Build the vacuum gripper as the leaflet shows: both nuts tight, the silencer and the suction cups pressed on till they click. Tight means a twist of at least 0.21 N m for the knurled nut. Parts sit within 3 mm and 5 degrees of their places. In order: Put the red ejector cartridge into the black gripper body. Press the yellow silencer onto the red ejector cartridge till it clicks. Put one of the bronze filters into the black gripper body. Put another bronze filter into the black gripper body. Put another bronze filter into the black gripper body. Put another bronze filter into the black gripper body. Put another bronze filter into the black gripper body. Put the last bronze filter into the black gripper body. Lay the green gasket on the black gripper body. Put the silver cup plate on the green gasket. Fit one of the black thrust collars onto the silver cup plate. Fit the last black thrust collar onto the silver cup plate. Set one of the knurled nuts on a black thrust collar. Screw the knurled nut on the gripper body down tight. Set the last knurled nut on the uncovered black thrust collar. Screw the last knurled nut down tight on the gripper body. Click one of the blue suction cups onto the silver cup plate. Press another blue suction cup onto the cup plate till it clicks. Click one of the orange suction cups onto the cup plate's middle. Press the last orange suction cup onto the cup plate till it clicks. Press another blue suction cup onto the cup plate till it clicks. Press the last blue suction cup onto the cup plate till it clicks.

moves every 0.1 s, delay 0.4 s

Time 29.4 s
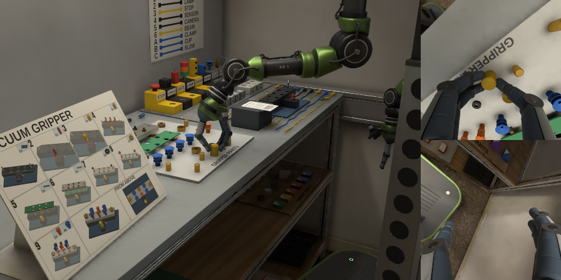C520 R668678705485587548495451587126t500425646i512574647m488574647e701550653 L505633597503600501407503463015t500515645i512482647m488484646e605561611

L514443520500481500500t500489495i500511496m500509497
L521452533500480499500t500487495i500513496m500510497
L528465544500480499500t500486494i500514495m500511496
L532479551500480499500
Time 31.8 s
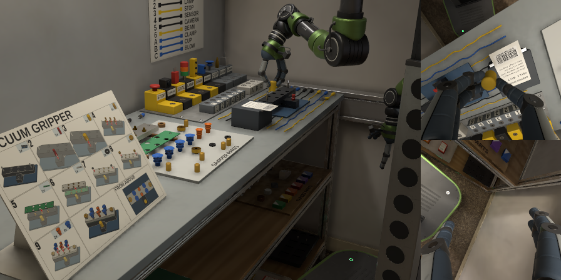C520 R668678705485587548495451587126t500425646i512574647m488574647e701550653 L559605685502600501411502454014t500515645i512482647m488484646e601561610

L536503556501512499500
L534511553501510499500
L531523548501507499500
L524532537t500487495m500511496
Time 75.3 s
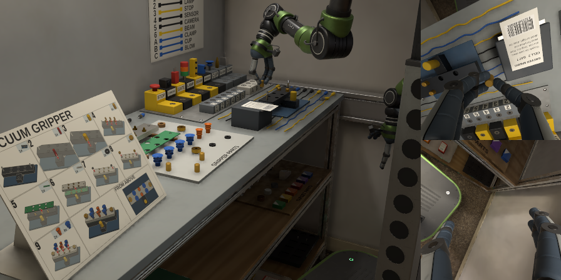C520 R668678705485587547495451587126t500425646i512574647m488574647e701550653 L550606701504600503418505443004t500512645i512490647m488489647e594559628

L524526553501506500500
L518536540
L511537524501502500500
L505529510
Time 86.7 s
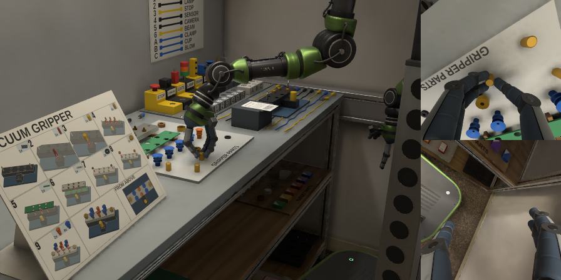C520 R668678705485587548495451587126t500425646i512574647m488574647e701550653 L496634588505600503413506452006t500513646i512489648m488490648e592561609

hold
L501487500
L501474501
L502456503
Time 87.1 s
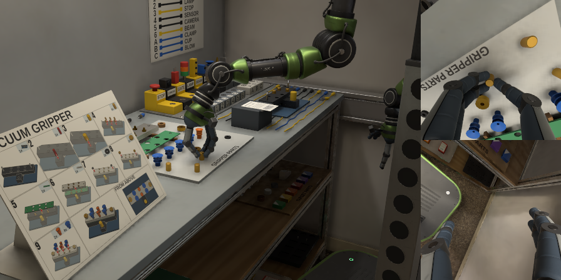C520 R668678705485587548495451587126t500425646i512574647m488574647e701550653 L496634588505600503413506452004t500512645i512490647m488491646e592561609

L504445507
L510441516
L517446528
L524459541
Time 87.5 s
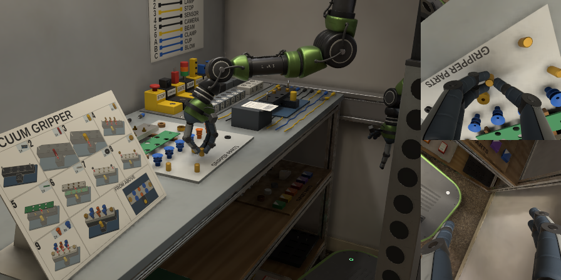C520 R668678705485587548495451587126t500425646i512574647m488574647e701550653 L496630588505600503413506452004t500512645i512490647m488491646e593561610

L529473551500499499500
L532486556
L533494559
L533499559
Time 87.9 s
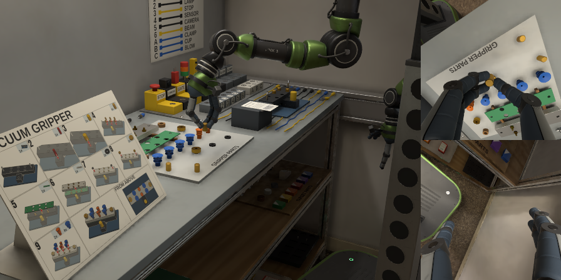C520 R668678705485587548495451587126t500425646i512574647m488574647e701550653 L499611594504600503413505452004t500512645i512490647m488491646e597561611

L533500560501499500500
L533500560
L533500560
L533500560
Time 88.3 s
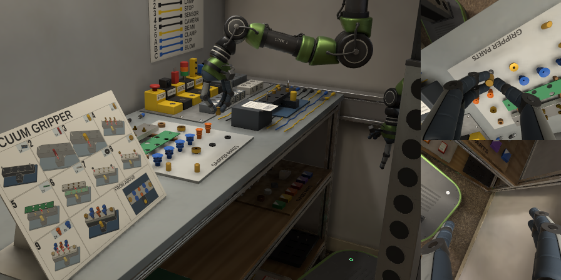C520 R668678705485587548495451587126t500425646i512574647m488574647e701550653 L509606612505600502413505451004t500512645i512490647m488491646e606561611

L533501559
L533501559
L533500560
L533500560500501499500
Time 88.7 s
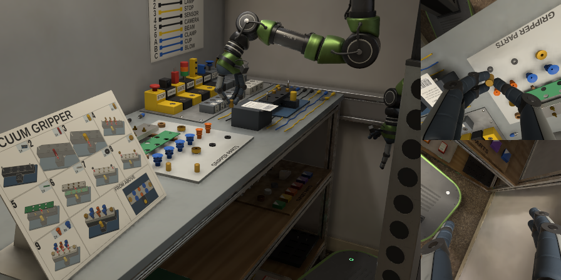C520 R668678705485587548495451587126t500425646i512574647m488574647e701550653 L520606632504600502413505450004t500512645i512490647m488491646e612560607

L533500560
L533500560
L533501560
L533500561
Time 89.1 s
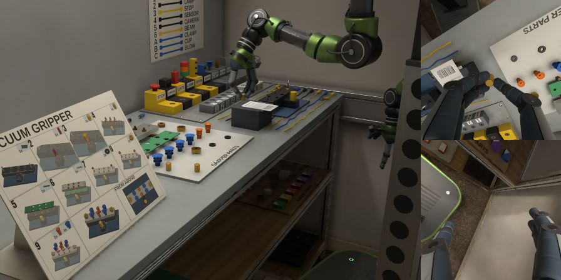C520 R668678705485587548495451587126t500425646i512574647m488574647e701550653 L531606652504600502413505450004t500512645i512490647m488491646e610560604

L533500561
L533500561
L533500560501501499500
L533500560
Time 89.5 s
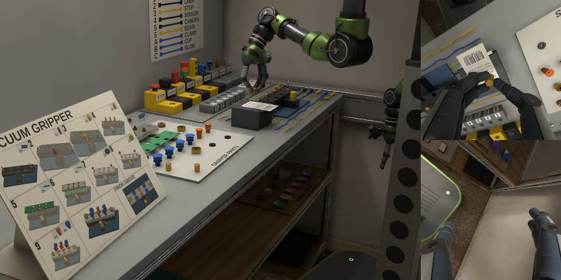C520 R668678705485587548495451587126t500425646i512574647m488574647e701550653 L540606670504600502413504451004t500512645i512490647m488491646e603561608

L533499560
L533499559
L533499559
L533502558
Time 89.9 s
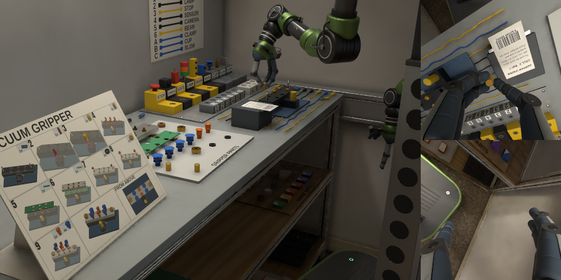C520 R668678705485587548495451587126t500425646i512574647m488574647e701550653 L552606693504600502413505451004t500512645i512490647m488491646e598561619

L532507557
L529521551
L524533543
L516537528
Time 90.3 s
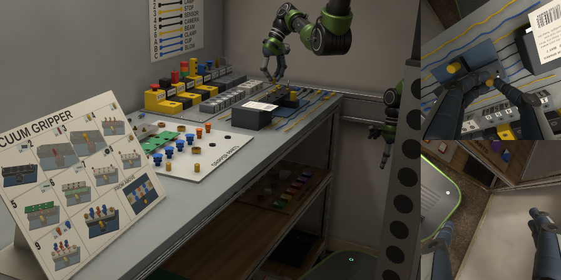C520 R668678705485587547495451587126t500425646i512574647m488574647e701550653 L563606713505600502413505451004t500512645i512490647m488491646e595558634

L509533514
L503521504
L501511499
hold
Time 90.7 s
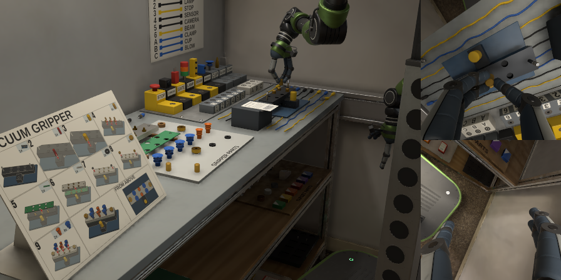C520 R668678705485587547495451587126t500425646i512574647m488574647e701550653 L571612728505600502413505452004t500512645i512490647m488491646e596552651

hold
hold
L500499499
hold
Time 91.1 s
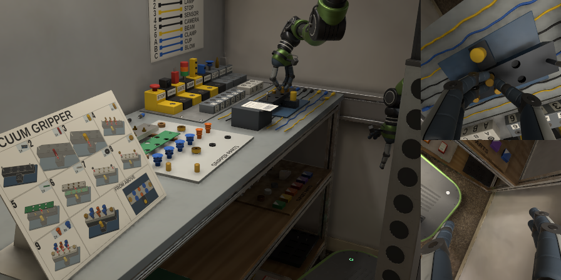C520 R668678705485587547495451587126t500425646i512574647m488574647e701550653 L573621732505600502413506451004t500512645i512490647m488491646e596550655

hold
hold
hold
L500499498
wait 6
L500500499
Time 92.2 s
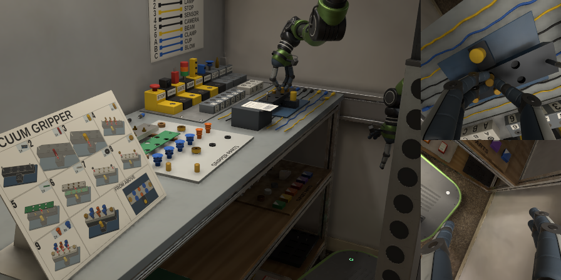C520 R668678705485587547495451587126t500425646i512574647m488574647e701550653 L573621732505600503413506452004t500512645i512490647m488491646e596550655

L501502499502500500500
L501504499
L501505499
L500505499
L500505499
L500505499
L500505499
hold
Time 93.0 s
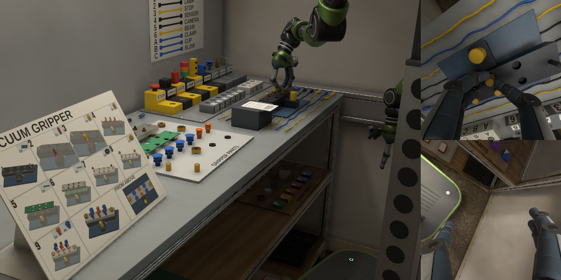C520 R668678705485587547495451587126t500425646i512574647m488574647e701550653 L573622732505600504413506452004t500512645i512490647m488491646e596550654

L500502499
hold
hold
hold
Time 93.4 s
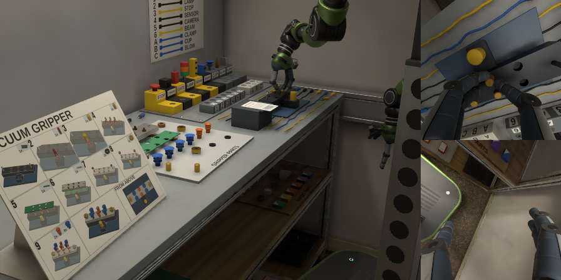C520 R668678705485587547495451587126t500425646i512574647m488574647e701550653 L573624732505600504413506452004t500512645i512490647m488491646e596550654

Lt500496499i500504499m500502500
Lt500501500i500501500m500501500
Lt500502500i500499500m500499500
Lt500503500i500497500m500497500
Lt500504500i500496500m500496500
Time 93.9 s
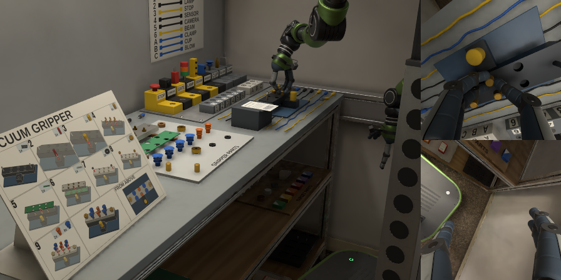C520 R668678705485587547495451587126t500425646i512574647m488574647e701550653 L573625732505600504413506452004t500512645i512490647m488491646e596550655

hold
Lt500504500i500498499m500497499
hold
Lm500499500
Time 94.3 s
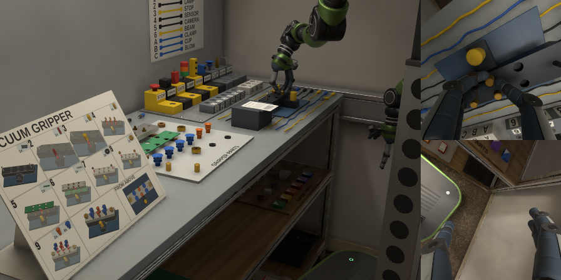C520 R668678705485587547495451587126t500425646i512574647m488574647e701550653 L573625732505600504413506452009t500514645i512487647m488489647e596550655

hold
L501493499
L501481499
L498468493t500502501i500497501m500496500
L492458483t500501501
L484460467500499500500i500497500
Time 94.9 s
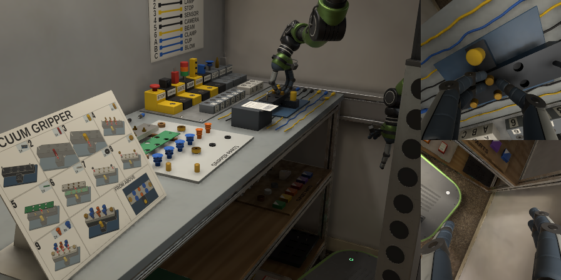C520 R668678705485587547495451587126t500425646i512574647m488574647e701550653 L573625732505600504413506452015t500517645i512485646m488486646e596550655

L477471453
L472484443500498500500
L470493438
L470497436499497500500
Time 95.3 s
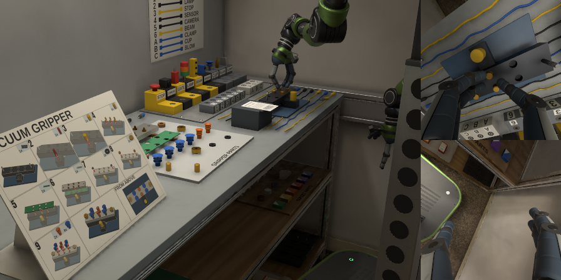C520 R668678705485587547495451587126t500425646i512574647m488574647e701550653 L572617731505600504413507452019t500519645i512483647m488483647e596552651

L470499436499496500500
L470499437499494500500
L470500437499494500500
L470500437499493501500
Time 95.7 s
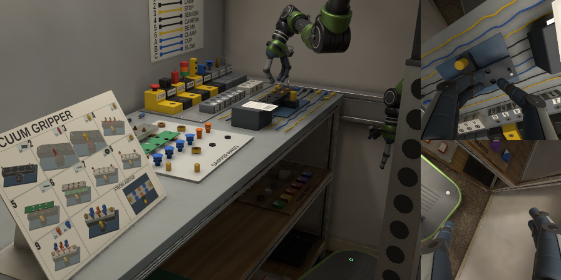C520 R668678705485587547495451587126t500425646i512574647m488574647e701550653 L564609714505600505414507450020t500519646i512482646m488482647e595557636

L470500437499493501500
L470500437499493501500
L470500437499493500500
L470500437499492500500
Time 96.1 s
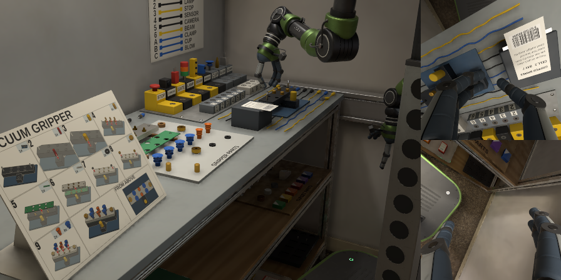C520 R668678705485587547495451587126t500425646i512574647m488574647e701550653 L555609695506600505416507446020t500519646i512482646m488482647e598561620

L470500437499492501500
L470500438499493501500
L470500438499493501500
L470500438499493501500
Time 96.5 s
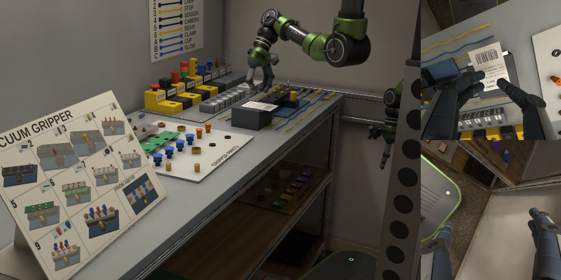C520 R668678705485587547495451587126t500425646i512574647m488574647e701550653 L545609674505600505420507440020t500519646i512482646m488482647e603561609

L470500438499493501500
L469500438499493501500
L469499438
L469499437
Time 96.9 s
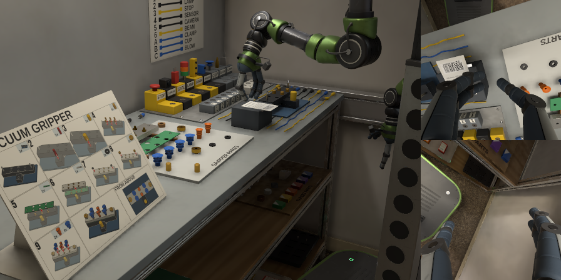C520 R668678705485587548495451587126t500425646i512574647m488574647e701550653 L534609651505600505427507432020t500519646i512482646m488482647e609560604

L469500437499501501500
L468500437499503501500
L468500438499504501500
L468499438499504501500
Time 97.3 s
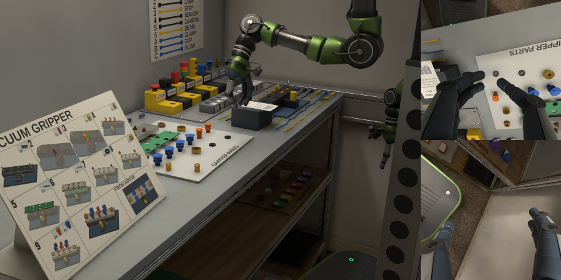C520 R668678705485587548495451587126t500425646i512574647m488574647e701550653 L524609630504600505432507427020t500519646i512482646m488482647e613560606

L469499438499504501500
L469499437499505501500
L469500437499505501500
L469505438499505501500
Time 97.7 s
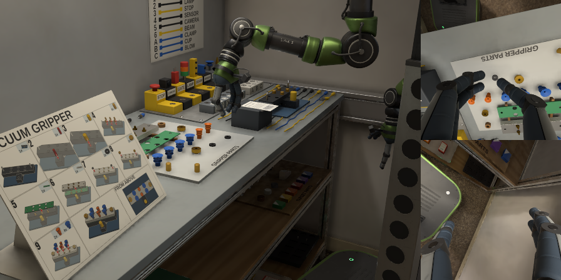C520 R668678705485587548495451587126t500425646i512574647m488574647e701550653 L514609609504600505431507428020t500519646i512482646m488482647e609561610

L470513440499505500500
L474526448
L480541459
L487548473499501501500
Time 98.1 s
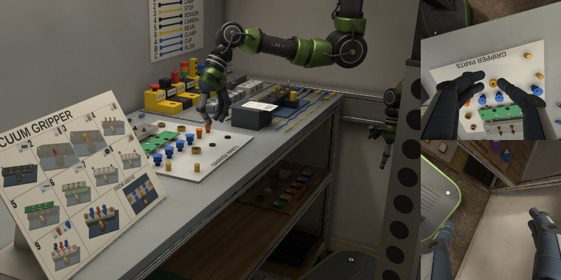C520 R668678705485587548495451587126t500425646i512574647m488574647e701550653 L504609588504600505427507432020t500519646i512482646m488482647e599561611

L493545487
L497532496
L499517500
hold
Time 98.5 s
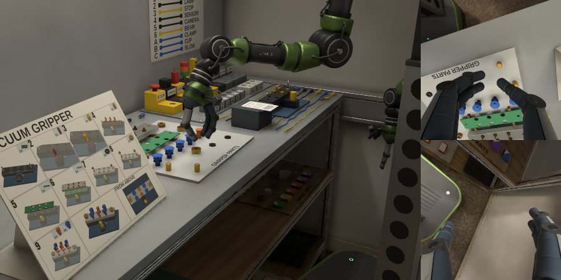C520 R668678705485587548495451587126t500425646i512574647m488574647e701550653 L495616569505600504424507435020t500519646i512482646m488482647e588560606

L501501501
hold
hold
hold
